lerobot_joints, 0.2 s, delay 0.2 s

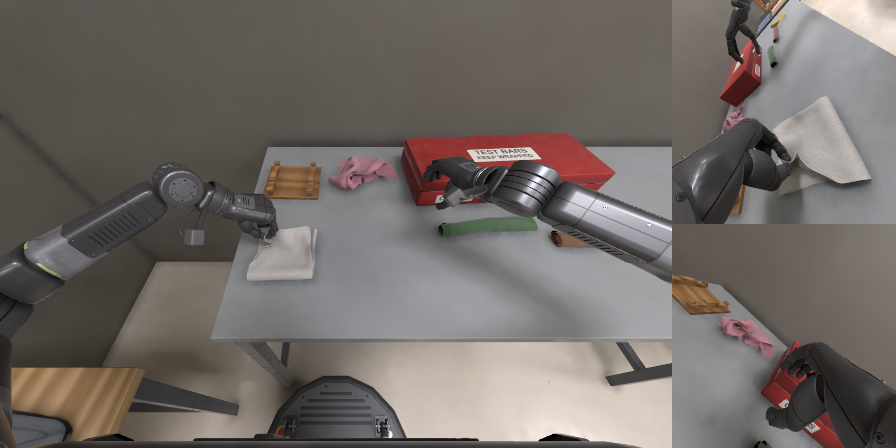R joints 66 65 -71 115 39 -47 51, 532 -239 982, 32 9 -94, 91 23 34, 60, tips 15 9 124, 21 84 125, 4 84 125, -13 85 122, -28 87 110. L joints 56 54 -59 106 87 -60 -35, 450 169 913, 11 -1 -99, -25 97 -4, 0, tips 15 -42 122, 17 -53 123, 7 -45 63, -10 -43 56, -22 -42 51. Torso joints 312. Base. Head 0 49. Camera 83 0 1398, 64 0 -77, 0 -100 0
{"right_j1.pos": 66.2, "right_j2.pos": 64.6, "right_j3.pos": -71.0, "right_j4.pos": 115.4, "right_j5.pos": 38.7, "right_j6.pos": -46.7, "right_j7.pos": 50.8, "right_grip.pos": 63, "right_thumb_x.pos": 15.0, "right_thumb_y.pos": 9.2, "right_thumb_z.pos": 124.0, "right_index_x.pos": 21.1, "right_index_y.pos": 84.3, "right_index_z.pos": 125.3, "right_middle_x.pos": 4.1, "right_middle_y.pos": 84.3, "right_middle_z.pos": 125.1, "right_ring_x.pos": -12.6, "right_ring_y.pos": 84.9, "right_ring_z.pos": 121.5, "right_little_x.pos": -27.8, "right_little_y.pos": 87.0, "right_little_z.pos": 109.6, "left_j1.pos": 55.7, "left_j2.pos": 54.0, "left_j3.pos": -58.9, "left_j4.pos": 106.1, "left_j5.pos": 87.1, "left_j6.pos": -59.9, "left_j7.pos": -35.3, "left_grip.pos": 0, "left_thumb_x.pos": 15.2, "left_thumb_y.pos": -41.9, "left_thumb_z.pos": 122.1, "left_index_x.pos": 17.3, "left_index_y.pos": -52.9, "left_index_z.pos": 123.0, "left_middle_x.pos": 6.5, "left_middle_y.pos": -44.9, "left_middle_z.pos": 62.7, "left_ring_x.pos": -10.0, "left_ring_y.pos": -43.5, "left_ring_z.pos": 55.6, "left_little_x.pos": -21.9, "left_little_y.pos": -41.8, "left_little_z.pos": 50.7, "t1.pos": 311.6, "forward.pos": 0.0, "left.pos": 0.0, "turn_left.pos": 0.0, "pan.pos": 0.0, "tilt.pos": 48.6}

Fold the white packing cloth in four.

{"right_j1.pos": 66.2, "right_j2.pos": 64.6, "right_j3.pos": -71.0, "right_j4.pos": 115.4, "right_j5.pos": 38.7, "right_j6.pos": -46.7, "right_j7.pos": 50.8, "right_grip.pos": 62, "right_thumb_x.pos": 15.0, "right_thumb_y.pos": 9.2, "right_thumb_z.pos": 124.0, "right_index_x.pos": 21.0, "right_index_y.pos": 83.9, "right_index_z.pos": 125.3, "right_middle_x.pos": 4.2, "right_middle_y.pos": 84.8, "right_middle_z.pos": 125.1, "right_ring_x.pos": -12.5, "right_ring_y.pos": 85.3, "right_ring_z.pos": 121.5, "right_little_x.pos": -27.7, "right_little_y.pos": 86.9, "right_little_z.pos": 109.6, "left_j1.pos": 57.0, "left_j2.pos": 50.4, "left_j3.pos": -57.2, "left_j4.pos": 96.9, "left_j5.pos": 98.4, "left_j6.pos": -67.3, "left_j7.pos": -59.4, "left_grip.pos": 0, "left_thumb_x.pos": 16.9, "left_thumb_y.pos": -52.0, "left_thumb_z.pos": 118.2, "left_index_x.pos": 18.7, "left_index_y.pos": -44.2, "left_index_z.pos": 119.6, "left_middle_x.pos": 6.5, "left_middle_y.pos": -44.5, "left_middle_z.pos": 63.2, "left_ring_x.pos": -10.2, "left_ring_y.pos": -43.7, "left_ring_z.pos": 55.4, "left_little_x.pos": -21.4, "left_little_y.pos": -41.5, "left_little_z.pos": 51.0, "t1.pos": 311.6, "forward.pos": 0.2, "left.pos": 0.0, "turn_left.pos": 0.0, "pan.pos": 0.0, "tilt.pos": 48.6}
